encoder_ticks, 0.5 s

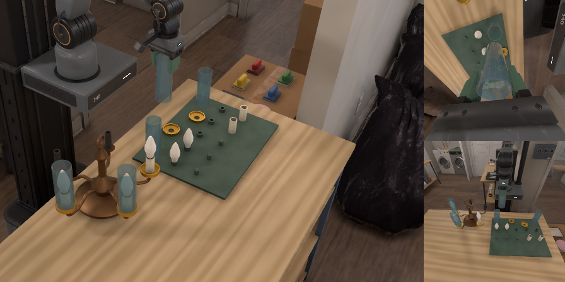R joints 5 4 109 0 67 89, 439 -33 357, 0 0 -100, -100 7 0, 51. Torso joints 588. Base. Camera 1190 -1239 1259, -33 69 -64, 87 49 9
2105,2088,3292,2048,2809,3061,51,588,0,0,2048

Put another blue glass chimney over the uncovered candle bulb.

2241,2182,3108,2048,2896,2703,47,588,0,0,2048
